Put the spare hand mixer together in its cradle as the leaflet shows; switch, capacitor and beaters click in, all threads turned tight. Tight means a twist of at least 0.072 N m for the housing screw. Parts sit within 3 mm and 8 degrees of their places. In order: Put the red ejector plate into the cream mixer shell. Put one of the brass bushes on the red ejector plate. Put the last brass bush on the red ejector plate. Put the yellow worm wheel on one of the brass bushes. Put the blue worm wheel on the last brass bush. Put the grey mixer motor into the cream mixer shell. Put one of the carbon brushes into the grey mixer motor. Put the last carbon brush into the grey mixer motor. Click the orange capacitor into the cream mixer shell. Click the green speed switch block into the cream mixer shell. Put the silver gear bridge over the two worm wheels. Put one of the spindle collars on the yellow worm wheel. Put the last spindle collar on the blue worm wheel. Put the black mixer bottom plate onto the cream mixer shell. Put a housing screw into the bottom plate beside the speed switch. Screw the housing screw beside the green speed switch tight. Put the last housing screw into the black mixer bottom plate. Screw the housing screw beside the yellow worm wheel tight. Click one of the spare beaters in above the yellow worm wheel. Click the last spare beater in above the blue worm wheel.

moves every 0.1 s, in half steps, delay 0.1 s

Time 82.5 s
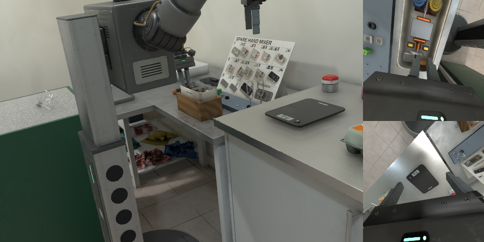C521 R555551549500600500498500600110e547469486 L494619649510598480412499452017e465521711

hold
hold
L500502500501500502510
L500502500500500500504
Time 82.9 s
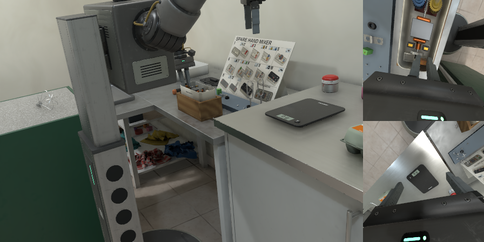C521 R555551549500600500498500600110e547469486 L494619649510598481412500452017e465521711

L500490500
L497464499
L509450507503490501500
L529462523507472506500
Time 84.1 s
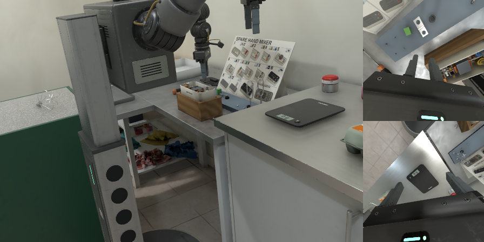C521 R555551549500600500498500600110e547469486 L519616669499600500477499403029e478513702

L564546550503436518500
L553542539502448514500
L535532527499464509500
L514516514500482504500
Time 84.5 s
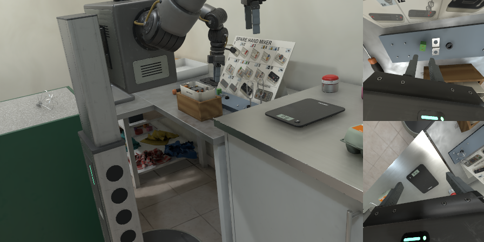C521 R555551549500600500498500600110e547469486 L532625678487599497519500402029e489522695

hold
hold
L499500498
hold
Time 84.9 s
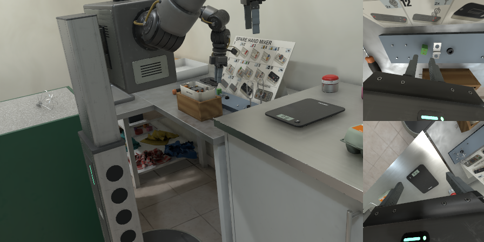C521 R555551549500600500498500600110e547469486 L532626679486599497523500403029e491525694

hold
L500522500499498498500
L500542500e502542504
L499550503500498500500
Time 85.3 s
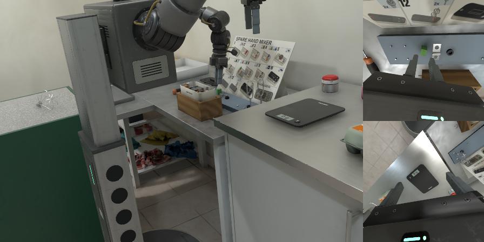C521 R555551549500600500498500600110e547469486 L533629679487599496524500403029e491526694

L501542502
L500526500
hold
hold
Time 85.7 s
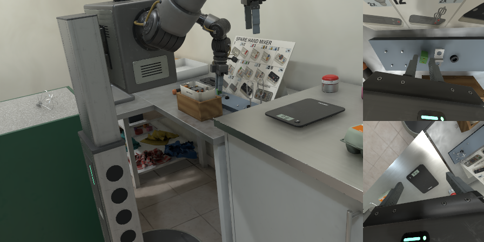C521 R555551549500600500498500600110e547469486 L533636679486599496525500403029e492533694

L500498500502500499471
hold
L500500500500500500500
hold
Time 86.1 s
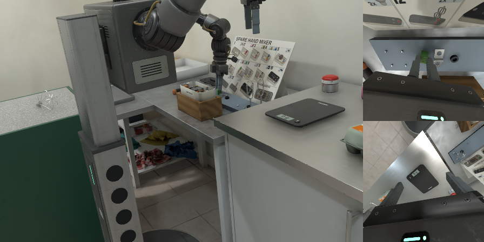C521 R555551549500600500498500600110e547469486 L533636679487599497525500403017e492533694

hold
hold
L500482500
L497460497
L478436483500494500500
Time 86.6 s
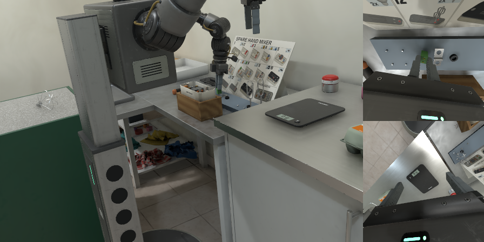C521 R555551549500600500498500600110e547469486 L533634679487599497525500403017e492533694

L456422466500490500500
L441416455500488500500
L433418447498486501500
L426424442499484503500
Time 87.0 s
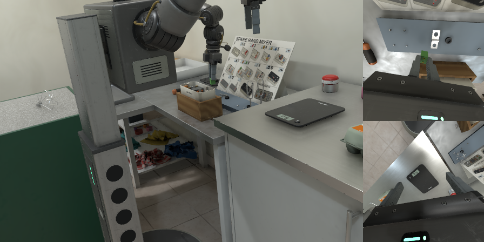C521 R555551549500600500498500600110e547469486 L524618672488599496531500405017e485523699

L424436441499482503500e463456515
L420454438499480503500
L424474441499480503500
L441506455
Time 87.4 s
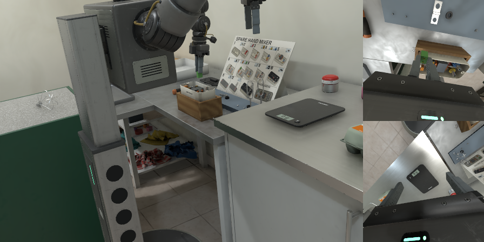C521 R555551549500600500498500600110e547469486 L508607660488599495543500410017e477514703

L466534475498494501500
L485550489
L497548497
L499530498
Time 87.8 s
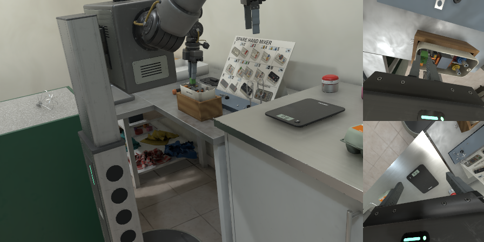C521 R555551549500600500498500600110e547469486 L502613655488599493547500412017e476519704

L499512498
hold
hold
hold
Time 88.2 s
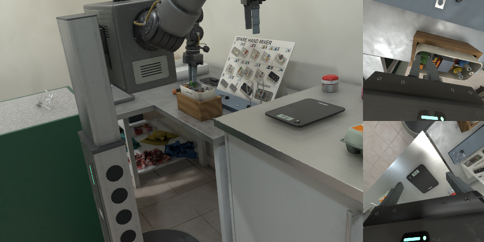C521 R555551549500600500498500600110e547469486 L502616655488599493547500412017e477522704

hold
L499502503503502501500
L498504501
L500508500
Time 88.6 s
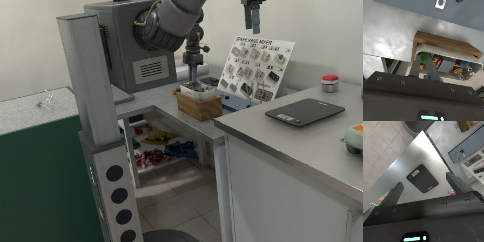C521 R555551549500600500498500600110e547469486 L502616656488599494546501411017e478522704

L500512500
L500512500
L500500500
hold
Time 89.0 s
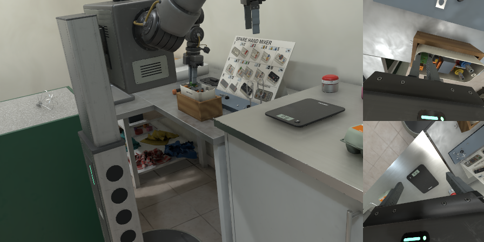C521 R555551549500600500498500600110e547469486 L502617655487599495546501411017e478523704

hold
hold
hold
hold
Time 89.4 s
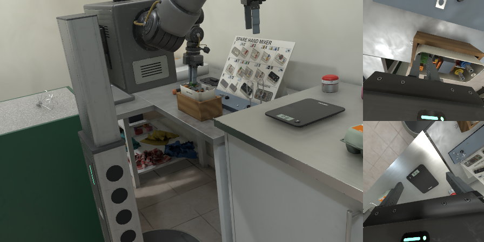C521 R555551549500600500498500600110e547469486 L502617655488599495546501411017e478523704

hold
L497500499498500501500
L497502499
L499502498
L501502497
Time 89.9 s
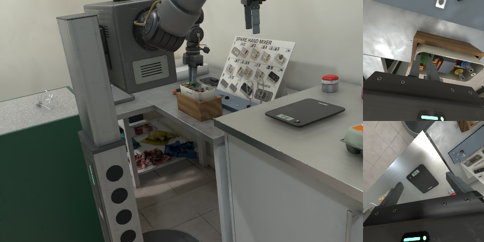C521 R555551549500600500498500600110e547469486 L502617655488599494546500411017e478523704

L504502498
L503500503
L500500504499498498500
L497500503
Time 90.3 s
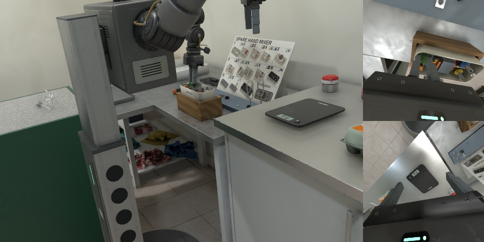C521 R555551549500600500498500600110e547469486 L502617655487599493546500411017e478523704

L496500502
L497500499
hold
hold
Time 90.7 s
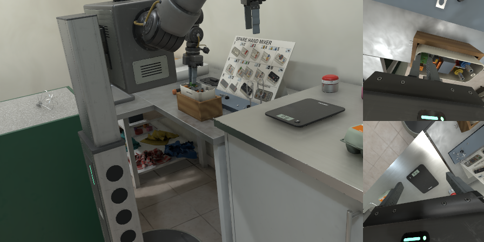C521 R555551549500600500498500600110e547469486 L502618655488599493547500412017e477523705

L502504499
L500510500
L500512500
L500512500
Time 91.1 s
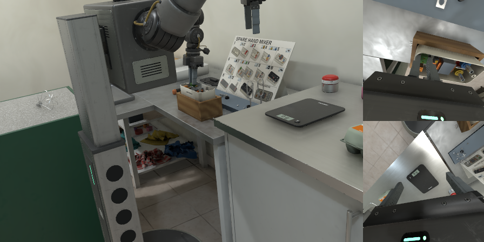C521 R555551549500600500498500600110e547469486 L502619655488599494547500412017e478524704

L500510500
L500500500
hold
hold
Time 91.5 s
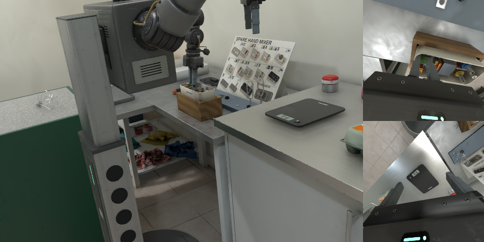C521 R555551549500600500498500600110e547469486 L502619655488599494547500412017e478525704

hold
hold
hold
hold
L500504500
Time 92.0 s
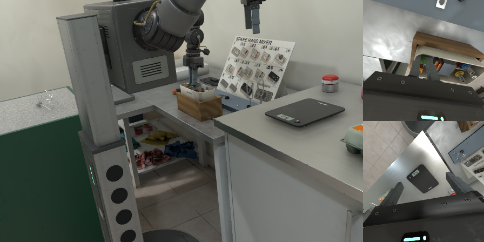C521 R555551549500600500498500600110e547469486 L502619655488599493547500412017e478525704

L500510500
L500514500
L498518501
L500522500
L500526500
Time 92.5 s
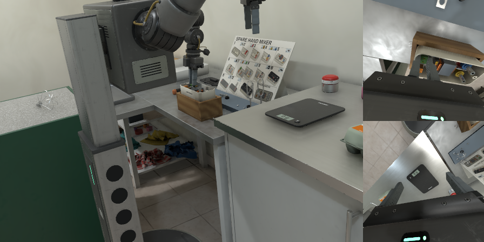C521 R555551549500600500498500600110e547469486 L502620655488599494547500412017e478525704

L501502502
hold
hold
hold
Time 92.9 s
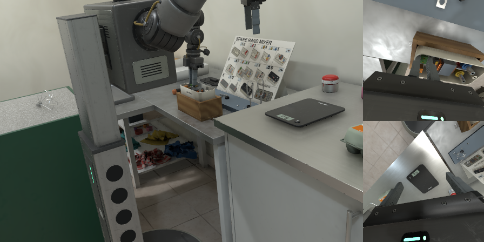C521 R555551549500600500498500600110e547469486 L502620655488599493547500412017e478525704

hold
hold
L500502500500500500510
L500502500500500500503
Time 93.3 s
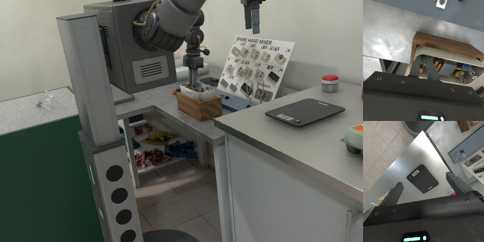C521 R555551549500600500498500600110e547469486 L502620655488599493547500412017e478525704

L500500500
L498482501
L500458500500502500500
L511454506500518500500
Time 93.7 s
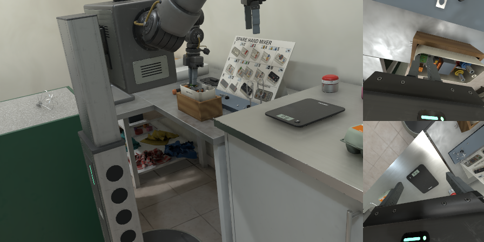C521 R555551549500600500498500600110e547469486 L502617655488599493547500412020e478524704

L528472516501540497500
L544494523502562495500
L554506527501576493500e523488482
L558516530501582493500
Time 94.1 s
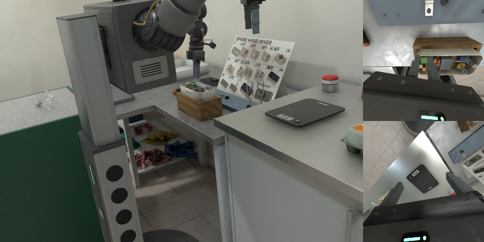C521 R555551549500600500498500600110e547469486 L508613659489599498516500401020e479519703

L556522531499582492500
L556532531499584492500
L557538528497582493500
L559546528497582493500
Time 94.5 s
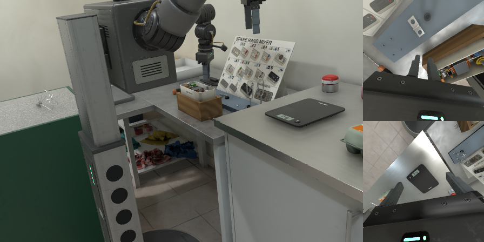C521 R555551549500600500498500600110e547469486 L520618665494600502459500409020e483520700

L557552528495584493500e518526491
L552552526495574493500e519524488
L541546520496560495500
L524530512498538496500
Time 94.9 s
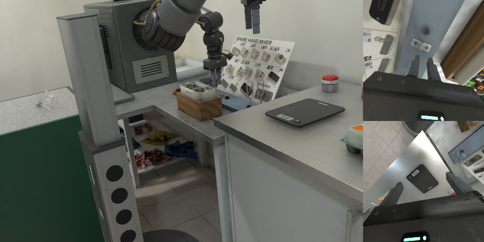C521 R555551549500600500498500600110e547469486 L531628670499600501418499443020e487525697

hold
hold
hold
L500500500
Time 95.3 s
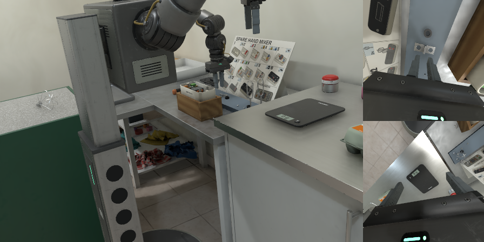C521 R555551549500600500498500600110e547469486 L533631671500600500412500453020e489528696

L500506500
L500526500
L498542501498498501500
L498548501
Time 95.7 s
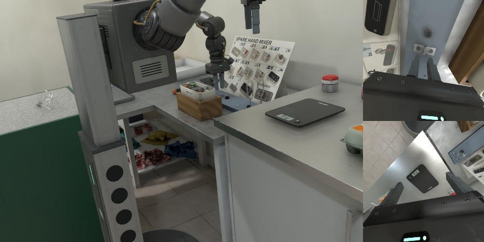C521 R555551549500600500498500600110e547469486 L533634671500600500412500453020e489529696

L498540501
L500524500
hold
hold
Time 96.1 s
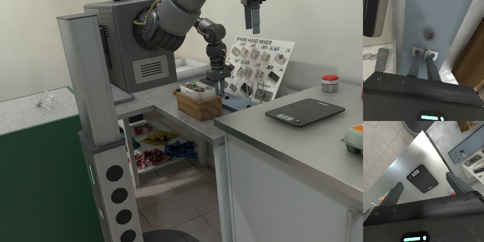C521 R555551549500600500498500600110e547469486 L533641672500600500412499452020e490535696

L499498498499500498480
hold
L500500500500500500500
hold
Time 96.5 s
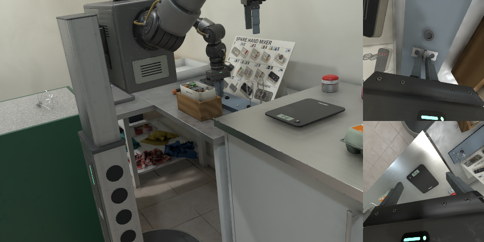C521 R555551549500600500498500600110e547469486 L533641671500600499412500452006e490535696

hold
hold
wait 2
L500476500
L497448497
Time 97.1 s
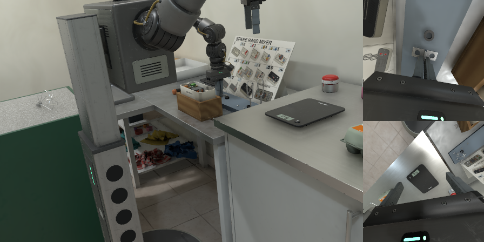C521 R555551549500600500498500600110e547469486 L533641671500600499412500452005e490535696

L489428479
L478422457
L471420440
L468420433
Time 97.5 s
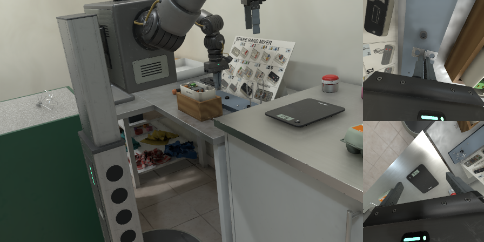C521 R555551549500600500498500600110e547469486 L531628667500600500412500452005e488526697

L464426428e502442484
L462434423e509444475
L458450413
L455466406
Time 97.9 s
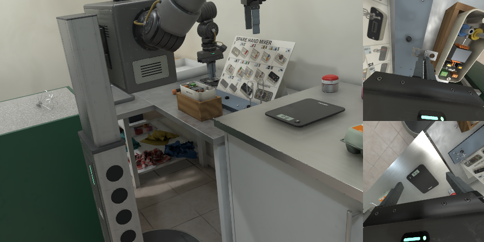C521 R555551549500600500498500600110e547469486 L524613653501600500412500452005e488515694

L453488402
L454506409498502501500
L464522428
L476526452
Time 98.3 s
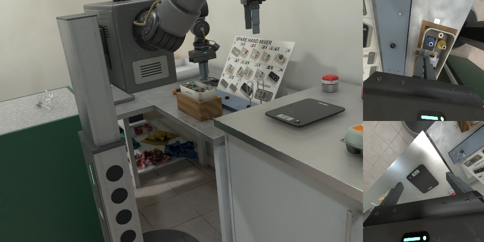C521 R555551549500600500498500600110e547469486 L514610634500600500412500453005e496512685

L488518475
L494506492500500500500
hold
L500500500
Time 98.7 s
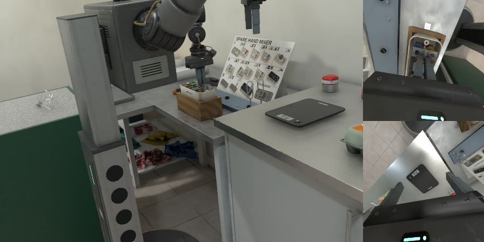C521 R555551549500600500498500600110e547469486 L511613627500600499412500453005e500515680

hold
hold
L501502502
L502506504
L501508502
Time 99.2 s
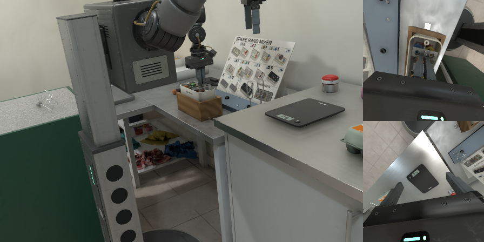C521 R555551549500600500498500600110e547469486 L511614627500600499412500453005e500515680

L500510500
L500512500
L500512500
L500512500
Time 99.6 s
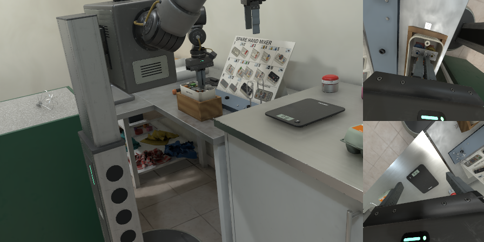C521 R555551549500600500498500600110e547469486 L511616628500600499412500453005e501517681

L500512500
L500512500
L500512500e504504494
L500512500
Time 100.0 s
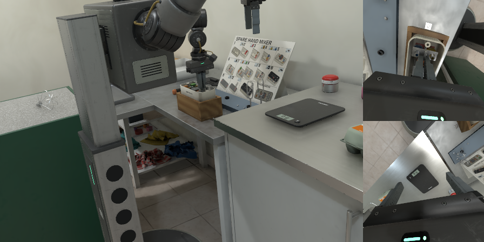C521 R555551549500600500498500600110e547469486 L511618628500600499412500453005e501520680

L500510500
L499512498500498500500
L500508500
L500500500500500500500
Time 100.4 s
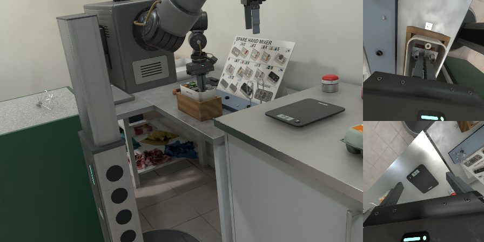C521 R555551549500600500498500600110e547469486 L512620628500600499412500452005e502521680

hold
hold
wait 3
L500500500500500500510
L500500500500500500505
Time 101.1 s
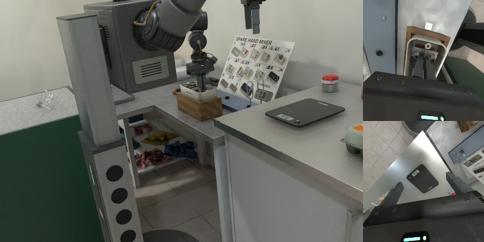C521 R555551549500600500498500600110e547469486 L512620628500600499412500453005e502521680

hold
hold
hold
L498476501
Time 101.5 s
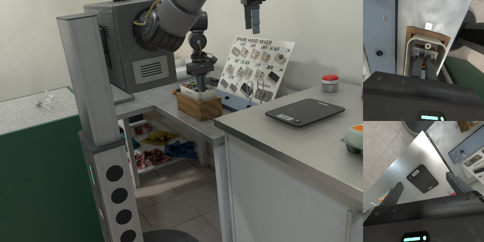C521 R555551549500600500498500600110e547469486 L512620628500600499412500453009e502521680

L498444501
L507428508500498500500
L516432517500496500523
L535466538500492500500
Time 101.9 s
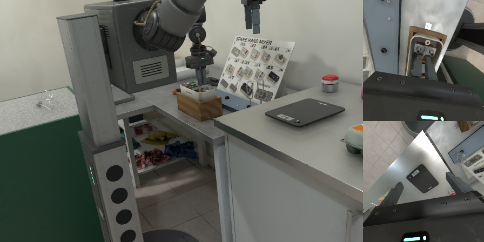C521 R555551549500600500498500600110e547469486 L512611628500600499412500452009e499513681

L551506557500486500500
L560538568501484502500
L560550568501484502500e497538519
L560552566502484499500e498536516
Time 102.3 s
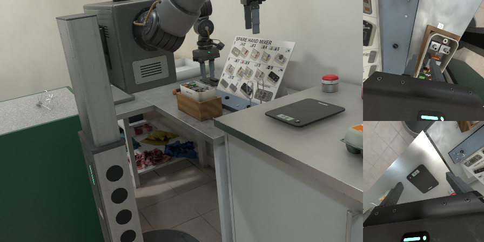C521 R555551549500600500498500600110e547469486 L521610638500600499416500445032e495513686

L562552566501484497500e502540510
L559552564501484497500e502542510
L560554566502484499500e509542501
L547556550500488500500
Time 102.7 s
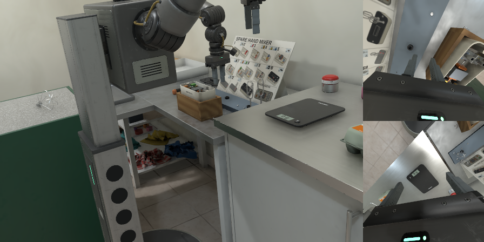C521 R555551549500600500498500600110e547469486 L534621652500600500423500436032e495521689

L527556530
L511540511501498497500
hold
hold
